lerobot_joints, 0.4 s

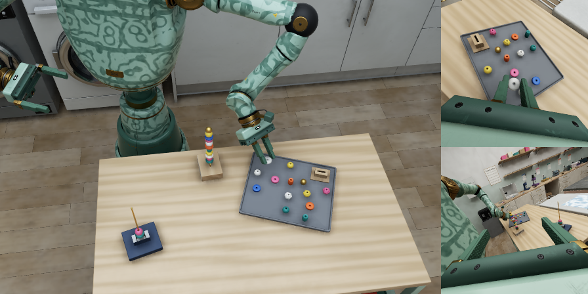R joints 24 55 -39 121 146 -49 124, 344 -83 317, 2 100 -7, 99 -3 -14, 110. L joints 28 87 -91 122 16 -80 -20, 252 527 76, 45 54 -71, 77 -63 0, 24. Torso joints 473. Base. Camera 1075 565 1204, -59 -14 -80, -23 97 0
{"right_j1.pos": 23.5, "right_j2.pos": 54.7, "right_j3.pos": -39.5, "right_j4.pos": 120.5, "right_j5.pos": 145.9, "right_j6.pos": -49.4, "right_j7.pos": 123.9, "right_grip.pos": 100, "left_j1.pos": 28.1, "left_j2.pos": 87.5, "left_j3.pos": -90.9, "left_j4.pos": 121.6, "left_j5.pos": 16.2, "left_j6.pos": -79.7, "left_j7.pos": -20.0, "left_grip.pos": 22, "t1.pos": 473.3, "forward.pos": 0.0, "left.pos": 0.0, "turn_left.pos": 0.0}

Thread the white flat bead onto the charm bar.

{"right_j1.pos": 23.5, "right_j2.pos": 54.7, "right_j3.pos": -39.4, "right_j4.pos": 120.6, "right_j5.pos": 145.9, "right_j6.pos": -49.4, "right_j7.pos": 123.9, "right_grip.pos": 100, "left_j1.pos": 37.3, "left_j2.pos": 84.5, "left_j3.pos": -81.1, "left_j4.pos": 118.5, "left_j5.pos": 32.3, "left_j6.pos": -78.7, "left_j7.pos": -38.5, "left_grip.pos": 19, "t1.pos": 473.3, "forward.pos": 0.3, "left.pos": -0.1, "turn_left.pos": 0.0}
